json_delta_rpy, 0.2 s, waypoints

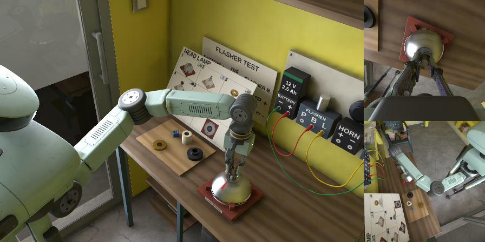R 650 -364 140, 0 0 -100, 8 -100 0, 20. Base. Camera -96 -630 965, 65 42 -63, 55 -84 1

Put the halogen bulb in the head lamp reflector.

{"arm": {"position": {"x": 0.0, "y": 0.0, "z": -14.9}, "rotation": {"roll": -0.1, "pitch": 0.0, "yaw": 0.0}, "grip": 0.00}, "base": {"forward": 0.0, "left": 0.1, "turn_left": 0.0}}
